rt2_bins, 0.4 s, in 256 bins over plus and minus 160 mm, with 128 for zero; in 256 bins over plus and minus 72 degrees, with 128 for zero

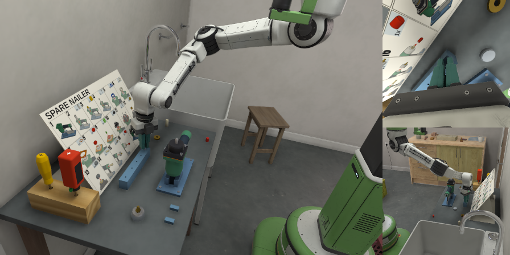R 819 163 60, 1 1 -100, -60 -80 -1, 8. Base. Camera 465 900 657, 19 -83 -52, -95 -29 11

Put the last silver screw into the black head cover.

0 128 128 156 128 128 128 255 128 128 128
